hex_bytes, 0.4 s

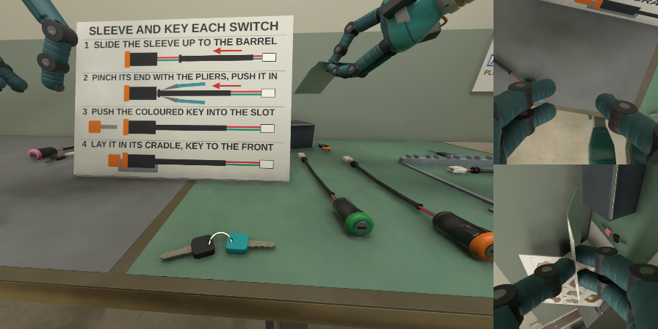R 181 -69 406, -47 41 78, 8 90 -43, 0, tips 0 -9 144, 12 6 146, -12 7 145. L -256 -26 228, 0 100 0, 100 0 7, 34, tips 0 26 145, 12 -25 147, -12 -25 146. Base. Head -4 20. Camera 943, 0 34 94, 100 0 0

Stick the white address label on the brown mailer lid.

800800800800800800FFF800800800800800800800800800800800800800800800BAB80080080080080080080080080051488D7D2800800
